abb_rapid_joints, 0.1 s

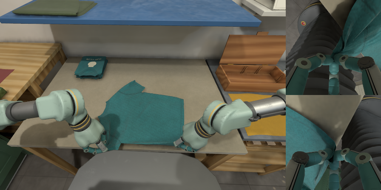R joints 90 47 -119 140 81 -67 -54, 319 -141 46, 3 26 -97, -99 16 1, 0, tips 0 -10 144, 4 4 141, -6 5 142. L joints 59 53 -72 142 117 -105 -70, 273 165 78, -17 -24 -96, 98 -15 -13, 0, tips 0 10 144, 5 -5 142, -5 -1 141. Torso joints 362. Base. Head 3 49. Camera 103 4 594, 66 3 -75, 5 -100 0
T_ROB_R: MoveAbsJ [90.2,46.6,-118.6,139.8,81.5,-67.5,-53.7], vmax, fine, tool0;
T_ROB_R: g_MoveTo 0.0;
T_ROB_R: Set_thumb [0.0,-9.7,143.6];
T_ROB_R: Set_index [4.4,3.8,141.1];
T_ROB_R: Set_middle [-5.6,4.9,142.0];
T_ROB_L: MoveAbsJ [58.7,53.1,-71.7,141.6,116.5,-104.9,-70.2], vmax, fine, tool0;
T_ROB_L: g_MoveTo 0.0;
T_ROB_L: Set_thumb [0.0,9.6,143.8];
T_ROB_L: Set_index [5.1,-5.2,142.4];
T_ROB_L: Set_middle [-4.6,-1.1,141.3];
Set_torso [362.0];
Set_base [0.0,0.0,0.0];
Set_head [2.8,48.6];

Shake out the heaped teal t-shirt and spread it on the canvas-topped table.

T_ROB_R: MoveAbsJ [91.0,46.6,-118.6,139.0,83.2,-66.9,-55.7], vmax, fine, tool0;
T_ROB_R: g_MoveTo 12.5;
T_ROB_R: Set_thumb [0.0,8.8,131.9];
T_ROB_R: Set_index [-15.3,-8.1,125.2];
T_ROB_R: Set_middle [14.5,-7.8,125.5];
T_ROB_L: MoveAbsJ [61.2,52.4,-71.8,140.6,119.0,-105.5,-69.5], vmax, fine, tool0;
T_ROB_L: g_MoveTo 13.9;
T_ROB_L: Set_thumb [0.0,-9.3,131.6];
T_ROB_L: Set_index [-16.3,9.0,124.4];
T_ROB_L: Set_middle [15.4,9.0,124.8];
Set_base [-0.3,0.0,0.0];
